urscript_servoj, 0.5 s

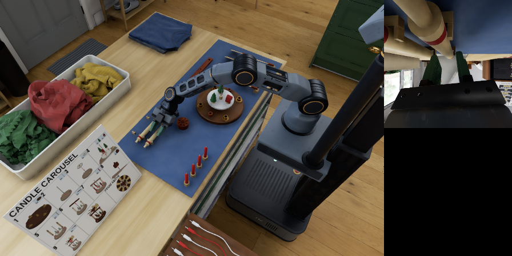R joints -25 62 67 63 41 66, 602 380 56, 10 70 -71, -99 0 -15, 32. Torso joints 474. Base. Camera 66 910 1083, 32 -50 -81, -84 -54 0
servoj([-0.4436, 1.0881, 1.1615, 1.0961, 0.7213, 1.1478])
rq_move(169)
set_torso([0.474])
set_base([0.000, 0.000, 0.0000])

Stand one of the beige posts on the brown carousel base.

servoj([-0.4667, 1.1552, 1.0834, 1.0930, 0.7085, 1.1729])
rq_move(171)
